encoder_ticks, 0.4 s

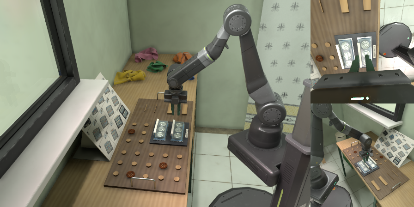R joints -54 32 98 0 50 89, 367 310 133, 1 0 -100, -57 -82 -1, 18. Torso joints 434. Base. Camera -664 884 938, 77 -35 -53, -44 -90 -5
1435,2410,3163,2046,2614,3062,18,434,0,0,2048

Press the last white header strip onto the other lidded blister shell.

1475,2345,3145,2050,2701,3019,58,434,0,0,2048
